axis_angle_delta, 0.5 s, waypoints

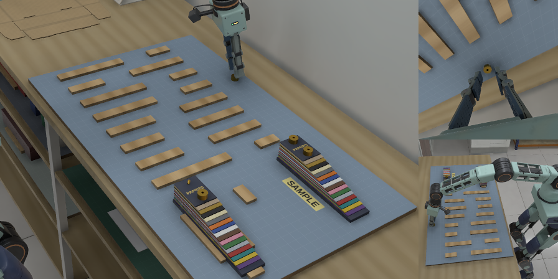R 754 32 53, 21 -5 -98, 25 97 0, 32. Base. Camera -142 -1113 894, 47 65 -60, 83 -55 5

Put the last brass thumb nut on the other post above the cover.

position: 0.1 0.0 -1.7; rotation: 0.06 -0.10 0.99 0.5
base: 0.0 0.0 0.0
